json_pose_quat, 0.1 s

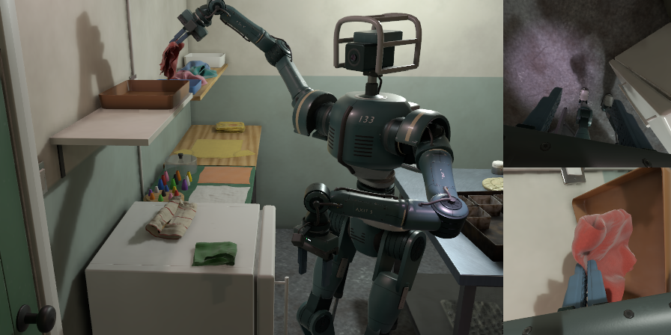R 345 -660 632, 55 -53 -65, -47 44 -76, 4. L 483 215 123, 0 0 -100, 3 -100 0, 67. Base. Camera 1286 964 773, -59 -74 -32, -78 63 0
{"right": {"position": [0.345, -0.660, 0.632], "rotation": [0.164, -0.358, 0.834, -0.387], "gripper": 0.004}, "left": {"position": [0.483, 0.215, 0.123], "rotation": [0.000, -1.000, -0.013, 0.001], "gripper": 0.067}, "base": [0.000, 0.000, 0.000]}

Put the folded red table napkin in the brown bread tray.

{"right": {"position": [0.345, -0.660, 0.633], "gripper": 0.006}, "left": {"position": [0.483, 0.214, 0.122]}}
